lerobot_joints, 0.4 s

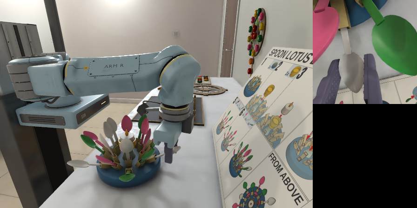R joints 60 88 92 70 130 -115 -121, 616 -306 66, -3 2 -100, 17 99 1, 31. Torso joints 521. Camera 663 -674 315, -21 92 -33, 98 21 -4
{"j1.pos": 59.7, "j2.pos": 88.5, "j3.pos": 91.8, "j4.pos": 70.3, "j5.pos": 130.3, "j6.pos": -115.2, "j7.pos": -121.4, "grip.pos": 42, "t1.pos": 521.5}

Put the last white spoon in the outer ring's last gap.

{"j1.pos": 59.8, "j2.pos": 88.5, "j3.pos": 91.8, "j4.pos": 70.3, "j5.pos": 130.3, "j6.pos": -115.1, "j7.pos": -121.4, "grip.pos": 55, "t1.pos": 521.4}
